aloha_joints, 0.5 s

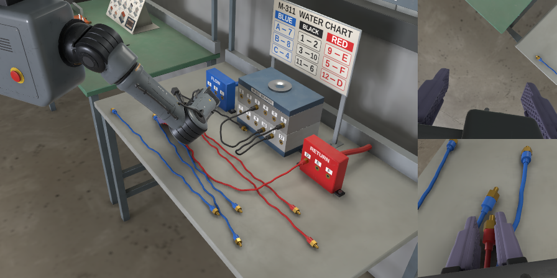R joints 16 40 -32 82 -60 9 -168, 449 -154 808, 14 82 -56, 99 -17 0, 22. L joints 143 -3 132 71 78 61 -144, 535 396 1315, 0 0 -100, 0 -100 0, 94. Torso joints 463. Base. Camera -764 -975 1771, 72 36 -59, 44 -90 -1
[2.492, -0.051, 2.311, 1.245, 1.357, 1.064, -2.515, 1.00, 0.285, 0.695, -0.565, 1.438, -1.039, 0.151, -2.927, 0.24, 0.463, 0.000, 0.000, 0.000]

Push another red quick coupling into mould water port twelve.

[2.492, -0.051, 2.311, 1.244, 1.357, 1.065, -2.514, 1.00, 0.311, 0.731, -0.638, 1.418, -0.989, 0.207, -2.922, 0.00, 0.463, 0.000, 0.000, 0.000]
